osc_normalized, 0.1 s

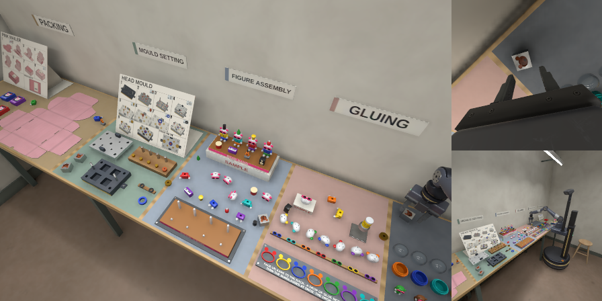R 680 119 859, 0 0 -100, -37 -93 0, 54. Base. Camera -60 544 1736, 60 30 -74, 44 -90 0

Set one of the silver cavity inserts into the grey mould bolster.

[-0.001, 0.000, -0.005, 0.000, 0.000, 0.000, 0.03, 0.000, 0.000, 0.000]
